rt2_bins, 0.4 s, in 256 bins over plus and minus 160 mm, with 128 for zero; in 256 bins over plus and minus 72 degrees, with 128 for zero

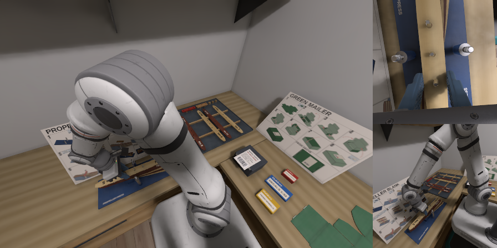R 336 278 87, 0 -24 -97, -100 -2 0, 33. Base. Camera -2 118 660, 64 -28 -71, -40 -92 0

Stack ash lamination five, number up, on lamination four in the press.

0 128 128 120 128 128 128 255 128 128 128
